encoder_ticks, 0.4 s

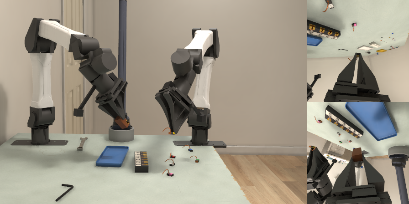R joints 44 0 105 55 52 -90, 265 -5 141, -24 63 -74, -68 -65 -34, 24. L joints 24 -16 128 21 83 -34, 379 158 128, 61 -41 -68, 76 56 33, 9. Camera 1417 9 376, -98 8 -16, 8 100 2
2546,2047,3247,2672,2636,1021,24,2326,1861,3508,2290,2990,1665,9

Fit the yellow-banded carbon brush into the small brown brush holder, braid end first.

2534,2048,3246,2679,2621,1012,14,2382,1809,3514,2319,2958,1408,0
